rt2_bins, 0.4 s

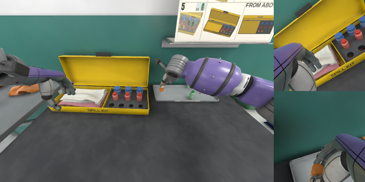R 674 -166 98, 30 27 -91, 70 -71 2, 21, tips 15 28 125, 24 64 125, 7 64 126, -10 43 56. L 434 253 192, 0 0 -100, -100 1 0, 60, tips 15 -9 124, 21 -84 125, 4 -84 125, -13 -85 121. Base. Head 0 38. Camera 197 0 412, 79 0 -62, 0 -100 0

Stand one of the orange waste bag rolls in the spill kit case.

0 85 139 137 127 130 168 239 128 128 128 128 128 128 128 128 128 128 128 128 128 128 128 128 128 128 96 128 128 128 128 128 128 128 128 128 128 128 128 128 128 128 128 128
